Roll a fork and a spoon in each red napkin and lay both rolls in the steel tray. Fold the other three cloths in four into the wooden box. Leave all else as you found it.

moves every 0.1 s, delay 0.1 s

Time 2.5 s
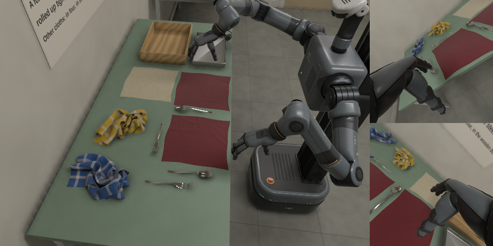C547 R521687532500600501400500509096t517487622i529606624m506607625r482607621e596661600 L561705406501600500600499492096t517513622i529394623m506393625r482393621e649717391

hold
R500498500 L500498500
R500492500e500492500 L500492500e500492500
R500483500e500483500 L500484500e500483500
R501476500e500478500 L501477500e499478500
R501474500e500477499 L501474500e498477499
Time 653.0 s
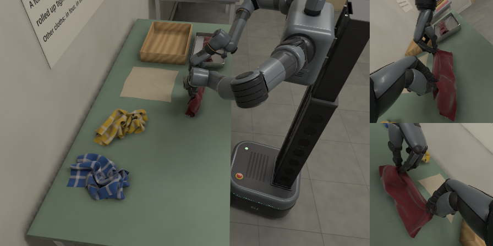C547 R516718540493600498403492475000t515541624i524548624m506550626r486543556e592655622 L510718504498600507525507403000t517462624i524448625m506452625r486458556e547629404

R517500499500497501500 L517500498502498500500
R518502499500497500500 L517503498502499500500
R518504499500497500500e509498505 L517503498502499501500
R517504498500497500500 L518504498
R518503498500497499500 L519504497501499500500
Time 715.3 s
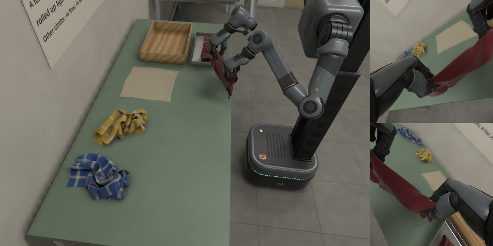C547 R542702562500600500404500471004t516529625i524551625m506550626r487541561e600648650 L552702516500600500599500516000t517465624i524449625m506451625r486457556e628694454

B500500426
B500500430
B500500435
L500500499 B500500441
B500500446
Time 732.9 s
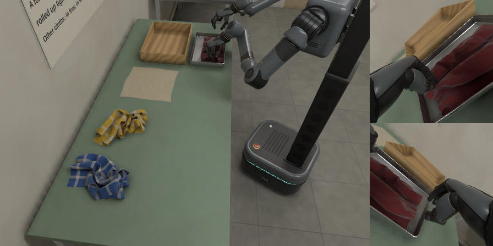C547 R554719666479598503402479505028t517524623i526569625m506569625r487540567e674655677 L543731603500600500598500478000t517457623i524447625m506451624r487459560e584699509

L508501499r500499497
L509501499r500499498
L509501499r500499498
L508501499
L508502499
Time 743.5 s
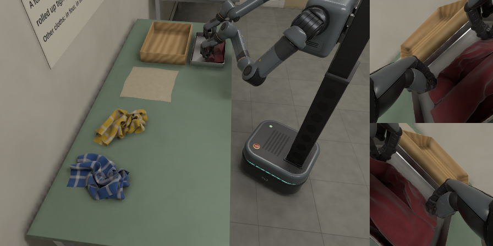C547 R540734655500600500400500494000t516541623i524551625m506548624r486543557e647653666 L534734607500600500597500475000t517457623i524447625m506452624r486458556e581697514

hold
R501495500 L501495500
R502490500t501505498i500499499m500501499r500500501 L501490499t501495498i500502499m500500499r500500501
R502484501t501493500i501509501m500512501r500499505 L502484498t500508500i501491501m500488501r500501505e495496497
R502481500t500482501i502519501m500518502r500499505 L502480497500501500500t500520501i501485501m500482501r500500507
R503479500t500480501m500520501r500498507e504485506 L502478495t500522501i502482500m500480500r500502508
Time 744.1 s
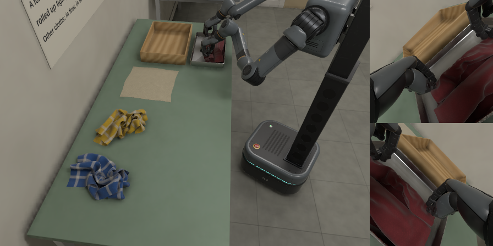C547 R541728655500600500400500494008t517534623i525560625m506559625r487542561e649650668 L535728606500600500597500474008t517465624i525439625m506441625r487458561e580696513

R503479500500501500500i501513500m500514500r500499506 L501479493500502500500t500515500m500486499
R502480500500502500500i501506499 L501480491500502500500r500501503
R502481500 L501481489500503500500m500497500
R502480500500501500500 L501481488500503500500
R502480499500502500500 L500481488500503500500
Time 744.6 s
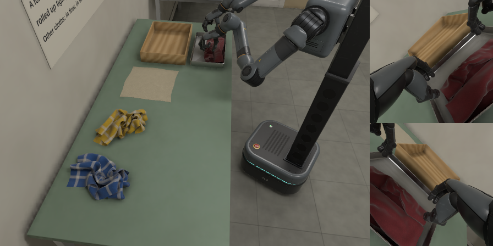C547 R542717655499600500400499497035t517521624i526573625m506573625r487541567e652643671 L535717601500600500595500470036t517480624i526427625m506427624r487460566e578695508

R502481500500502499500 L500481488500502500500
R502482501 L501481489500502500500
R502485500499501500500 L500484491499502500500
R501489500 L501489494499502499500
R500494500500501500500 L500494497
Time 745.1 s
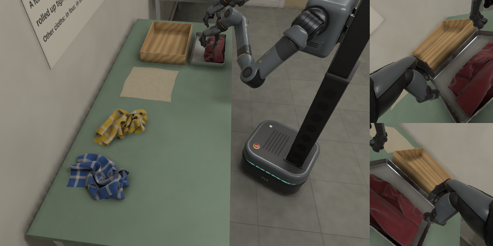C547 R543709655500600500400500499036t517521624i526573625m506573625r487541567e653640672 L535709596500600500594500467036t517480624i526427625m506427624r487460567e577693505

hold
hold
hold
R500500499 L500500499
B500500504
B500500513
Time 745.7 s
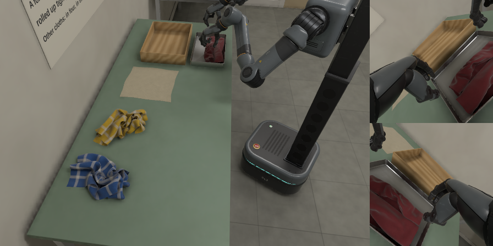C547 R543708655500600500400500500036t517521624i526573625m506573625r487541567e653639672 L535708595500600500594500466036t517480624i526427625m506427624r487460567e577693504

B500500525
R499500498 B500500536
B500500545
L500500498 B500500552
B500500559
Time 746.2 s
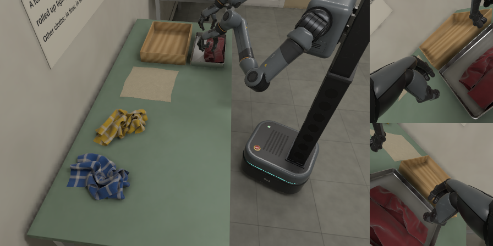C547 R531708639500600500401500488036t517521624i526573625m506573625r487541567e636639668 L531708579500600500597500478036t517480624i526427625m506427624r487460567e585693492

R500500499500499500500 B500500565
L500500499 B500500571
B500500575
R500499499 B500500579
B500500581
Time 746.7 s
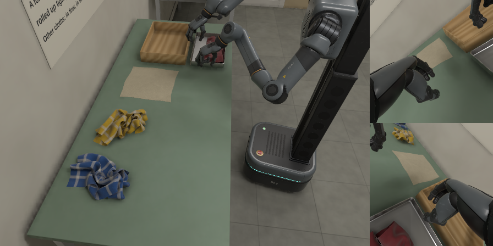C547 R515708604500600500406500465036t517521624i526573625m506573625r487541567e613639658 L528708545500600500600500500036t517480624i526427625m506427624r487460567e599693474

B500500582
B500500581
B500500579
B500500576
B500500572
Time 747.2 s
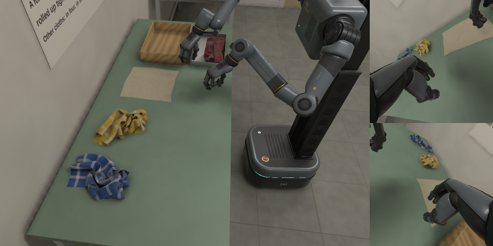C547 R506708549500600500423500436036t517521624i526573625m506573625r487541567e579639630 L538708498500600500594500533036t517480624i526427625m506427624r487460567e631693453

B500500566
B500500559
R500500501 B500500551
B500500543
L500499501 B500500534
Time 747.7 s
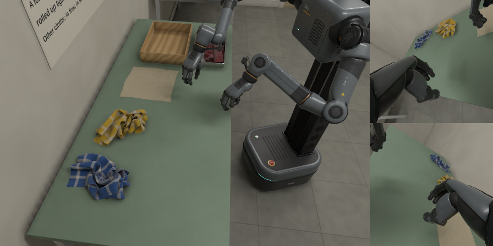C547 R511708512500600500439500421036t517521624i526573625m506573625r487541567e564639608 L553708469500600500585500553036t517480624i526427625m506427624r487460567e653693446

R500500502 B500500525
L499500502 B500500515
R499499502500501500500 L499500502 B501500506
B508500500
B519500499
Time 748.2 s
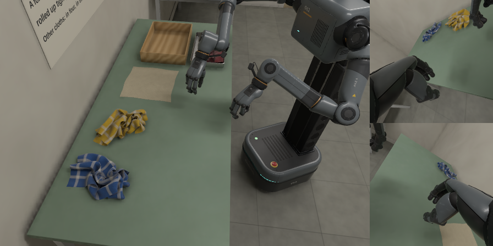C547 R513708501500600500444500417036t517521624i526573625m506573625r487541567e560639602 L559708462500600500581500559036t517480624i526427625m506427624r487460567e656693445

R498502499 L497501500500500500500 B532500499
B543500500
B552500500
B558500500
B560500500
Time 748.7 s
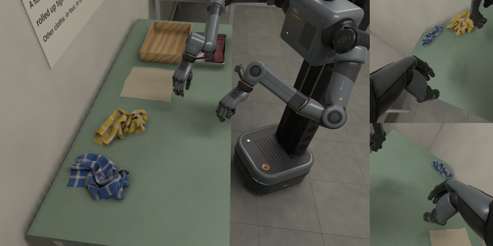C547 R493708494500600500444500417036t517521624i526573625m506573625r487541567e538639594 L538708455500600500581500559036t517480624i526427625m506427624r487460567e634693437

B559500500
L501500500 B556500500
B550500500
B541500500
B529500500
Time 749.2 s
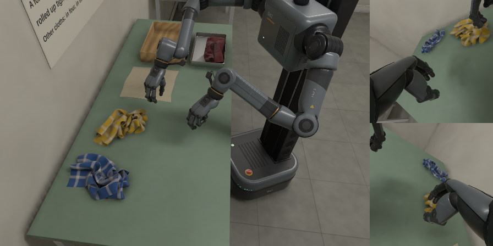C547 R464708484500600500444500417036t517521624i526573625m506573625r487541567e511639585 L509708445500600500581500559036t517480624i526427625m506427624r487460567e607693428

B516500500
B505500497
B500500486
B499500470
R499500502e501496502 L499500501 B500500453
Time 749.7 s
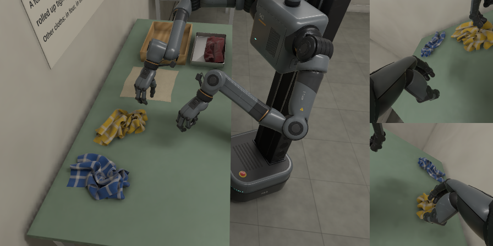C547 R458707486500600500442500418036t517521624i526573625m506573625r487541567e509639588 L503708446500600500582500557036t517480624i526427625m506427624r487460567e599693427

R497502504 L497501502 B500500441
B500500433
L500500502 B500500430
B500500431
B500500436
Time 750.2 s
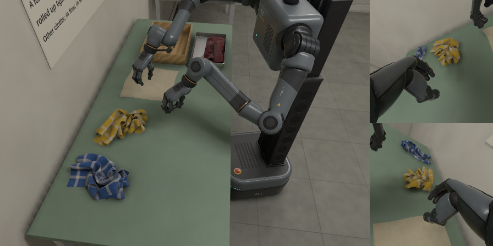C547 R452708525500600500425500434036t517521624i526573625m506573625r487541567e526638613 L485708475500600500593500536036t517480624i526427625m506427624r487460567e574692435

B500500445
L500500499 B500500458
B500500473
R501499498 L501499498
R500499496 L501500497
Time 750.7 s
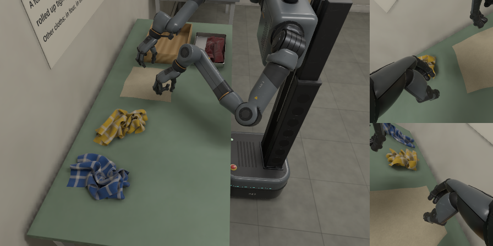C547 R453708553500600500415500447036t517521624i526573625m506573625r487541567e538638625 L478708498500600500598500521036t517480624i526427625m506427624r487460567e561692442

hold
hold
hold
hold
R501502504500503500500t500498500i500502500m500502500 L496502504500502500500t500502500i500498500m500498500
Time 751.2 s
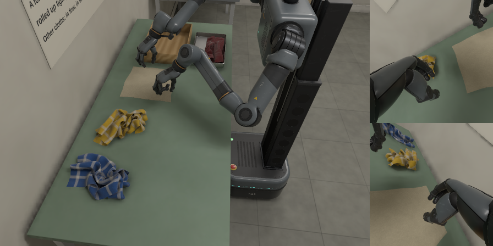C547 R453708551500600500415500447036t517521624i526573625m506573625r487541567e538638624 L478708497500600500598500521036t517480624i526427625m506427624r487460567e562692442

R502505508500506500500 L490506508500504500500
R502509514500510500500 L485510514500506500500
R502511519500512500500 L481511519500508500500
R503512520500513500500 L479512520500509500500
R503512520500514500500 L479513519500509501500
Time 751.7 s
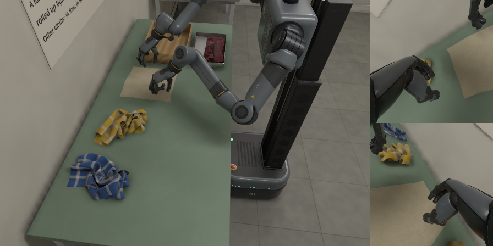C547 R454712558500600500408500461039t517519624i526575625m506575625r487541567e540642628 L471713504501600500599499511040t517481624i526425625m506425624r487460567e556691446

R503512519500514500500 L479513519500509501500
R503512519500514500500 L479513519501509501500
R503512519500514500500 L479513519501509501500
R503513520500513500500 L480514520500509500500
R503514519500513500500e504506504 L480513519500508500500
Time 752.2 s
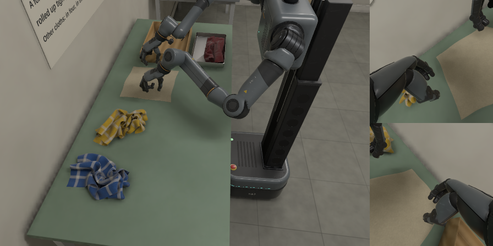C547 R455718567500600500401500484039t517519624i526575625m506575625r487541567e544646632 L461719513500600500600500495040t517482624i526425625m506425624r487460567e551690452

R503516517500513500500 L481515519501507501500
R503521514500513500500 L483519517501504501500
R503524512501512500500 L486521515
R502521509501510500500 L490518512
R501516506500507500500 L493513509500500501500
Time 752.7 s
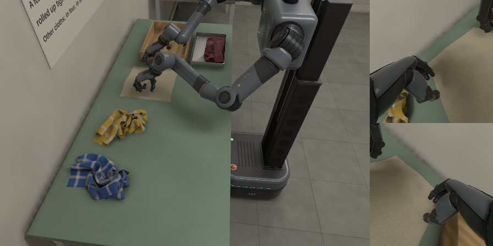C547 R457728576500600500400500508039t517519624i526575625m506575625r487541567e546652633 L451729523501600500599499485040t517482624i526425625m506425624r487460567e544688461

R501508503 L497507504
R501502501 L499502501
hold
hold
R500504501 L501504500
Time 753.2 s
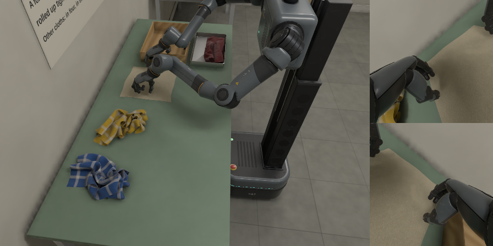C547 R457732578500600500401500515039t517519624i526575625m506575625r487541567e546654632 L449732525500600500599500485040t517482624i526425625m506425624r487460567e543688464

R499507501 L501507500
R499509500 L500509500
R499507500 L500508500
R500504500 L500505500
R500501500
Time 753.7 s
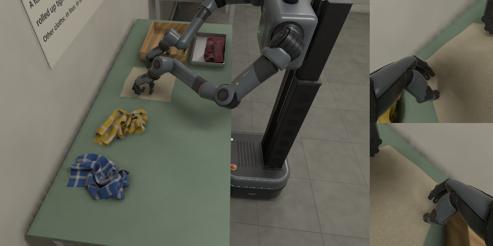C547 R457735578500600500401500514039t517519624i526575625m506575625r487541567e546656631 L449736525500600500599500485040t517482624i526425625m506425624r487460567e544689464

hold
hold
R500502500 L500502500
R500504500 L500504499
R500504500
L500501500
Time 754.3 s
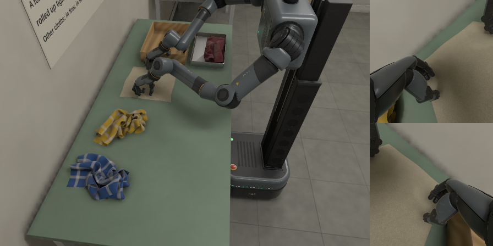C547 R457737578500600500401500514039t517519624i526575625m506575625r487541567e546657631 L449737525500600500599500485040t517482624i526425625m506425624r487460567e544689465

R501500500
hold
hold
R500502500 L500502500
R500504500 L500505500
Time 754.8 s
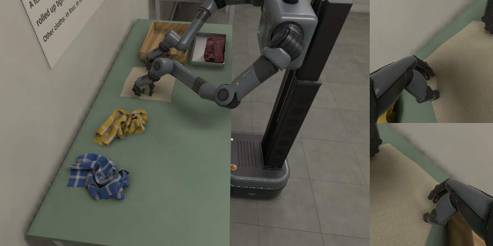C547 R457737578500600500401500514039t517519624i526575625m506575625r487541567e546657631 L449737525500600500599500485040t517482624i526425625m506425624r487460567e544689465

R500503500
hold
R500502500
hold
Rt500503500i500497500m500497500 Lt500497500i500503500m500502500
Rt500505500i500495500m500495500 Lt500495500i499505500m500505500
Rt500505500m500495500 Li499505500
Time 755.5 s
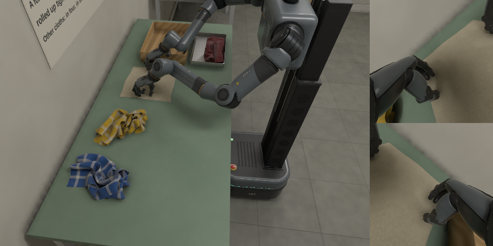C547 R457738578500600500401500514037t517520624i526573625m506573625r487541567e546658630 L449738525500600500599500485038t517481623i526427625m506426624r487460567e544689465

Rt500505500i500495500m500495500 Lt500495500i499506500m500505500
Rt500504500i500495500m500495500 Lt500496500i499506500m500505500
Rt500504500i500495500m500495500 Lt500496500i499506500m500505500
Rt500504500i500495500m500495500 Lt500496500i499506500m500505500
Rt500505500i500495500m500495500 Lt500495500i499506500m500505500
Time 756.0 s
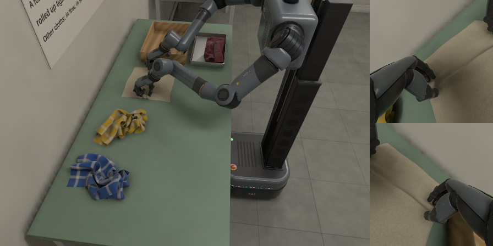C547 R457738578500600500401500514023t516525624i525565625m506565625r487541567e546658630 L449738525500600500599500485024t517475624i525436625m506434624r487460567e544689465

Ri500495500m500495500 Lt500495500i499506500m500505500
Rt501505500i500495500m500495500 Lt500495500i499507499m500505500
Rt501505500i500495500m500495500 Lt500495500i499507499m500505500
Rt500505500i500495500m500495500 Lt500494500i499506500m500505500
Rt500505500i499495500m500495500 Lt500494500i500505500m500505500
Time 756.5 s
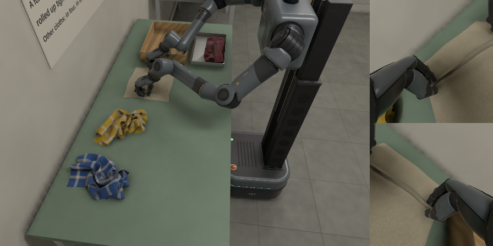C547 R457738578500600500401500514009t517532624i524558625m506558625r487541567e546658630 L449738525500600500599500485009t516469624i524446625m506442625r487460567e544689465

Rt500506500i499494500m500495500 Lt500494500i499506500m500505500
Rt500506500i499494500m500494500 Lt500493500m500505500
Rt500506500i499494499m500494500 Lt500492500m500505500
Rt500508499m500495499 Lt501495498
Rt501508498i500495498 Lt501489497i500505498m500504498
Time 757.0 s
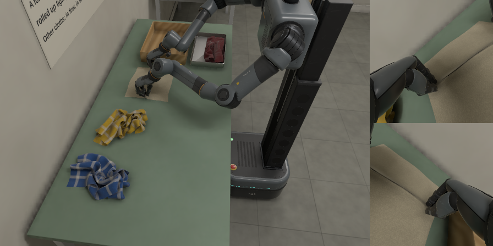C547 R457737578500600500401500514000t516535625i524552625m506551626r487541567e546658630 L449738525499600500599501485000t516465625i524451624m506448626r487460567e544689465

Rt501513496i499493498m500494497r500500498 Lt502485496i500505498m500507497r500500497
Rt502518494i499491497m500492496r500500497 Lt502483495i500505498m500508496
Rr500500497 Lr500500497
Rr500500497 Lr500500497
Ri499492497r500500497 Lr500500497
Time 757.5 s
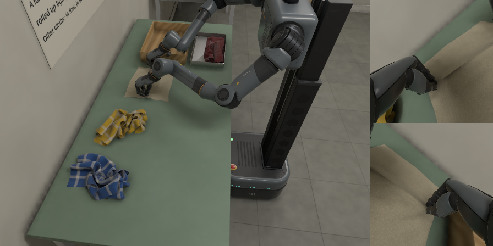C547 R457737578500600500401500514000t516536625i524550625m506549625r487541564e546658630 L449738525499600500599501485000t516462625i523454623m506450625r487460563e544689465

Rr500500497 Lr500500497
Rr500500497 Lr500500497
hold
Rr500501497 Lr500499498
Lr500499498
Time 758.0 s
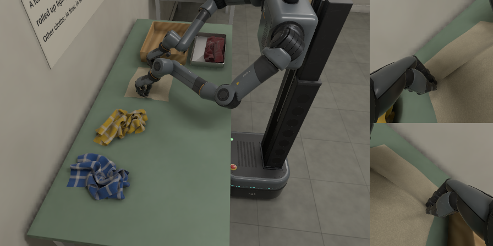C547 R457737578500600500401500514000t516536625i524550625m506549625r487541559e546658630 L449738525499600500599501485000t516462625i523454623m506449625r487459559e544689465

hold
Rr500501499 Lr500499499
hold
Lr500499499
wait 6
R500501500t503523492i499489496m500491495 L500501499t503478492i499508497m500510495r500500501
R500499501t504528489i499486494m500488493 L500498499t504473489i499510495m500512493
R500495501e499493502 L500495499m500512493
